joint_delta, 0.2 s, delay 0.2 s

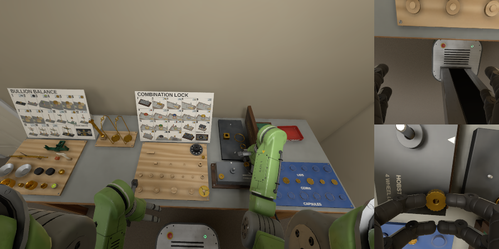R joints 17 -17 42 87 122 145 100, 419 -298 72, 0 0 -100, 99 10 0, 20, tips 19 -18 130, 18 17 131, -18 8 127, -18 -9 127. L joints -6 -49 18 147 112 157 -152, 189 187 120, 0 0 -100, 0 -100 0, 126, tips 18 74 147, 18 -74 147, -18 -74 147, -18 74 147. Torso joints 788. Base. Camera 106 2 797, 61 1 -79, 2 -100 0

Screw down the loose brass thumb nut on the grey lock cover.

R498525399603446564999485t500503499i500494498m500503502r500497502 L499500500500500500501500 B500500500
